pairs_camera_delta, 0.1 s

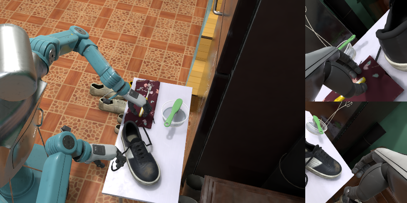R -143 208 1085, 7 59 80, 98 -18 4, 36, tips 15 21 124, 21 72 126, 4 72 125. L -55 53 1449, 11 64 76, -96 -12 24, 25, tips 15 -27 124, 21 -67 125, 4 -66 125. Camera 1807, 6 -61 -79

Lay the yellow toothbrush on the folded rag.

R: position x=+0 y=+0 z=+0 grip=-1 thumb thumb_x=+0 thumb_y=+0 thumb_z=+0 index index_x=+1 index_y=+0 index_z=+0 middle middle_x=+0 middle_y=-1 middle_z=+0 | L: position x=+1 y=-19 z=-19 rotation rx=-0.1 ry=-0.1 rz=+0.1 thumb thumb_x=+0 thumb_y=+0 thumb_z=+0 index index_x=+0 index_y=+0 index_z=+0 middle middle_x=+0 middle_y=+0 middle_z=+0
